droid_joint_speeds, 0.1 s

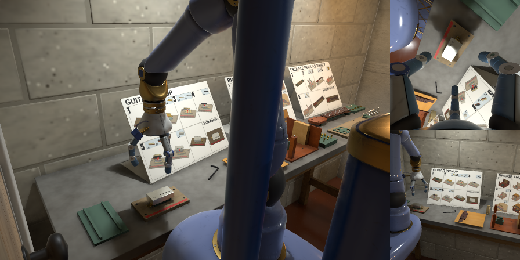R joints -45 1 -33 126 1 53 7, 373 68 145, 0 0 -100, 100 8 0, 100, tips 0 -58 146, 50 29 146, -50 29 147. Torso joints 527. Base. Camera -266 368 529, 77 -52 -38, -55 -83 2

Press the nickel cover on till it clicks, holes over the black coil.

done
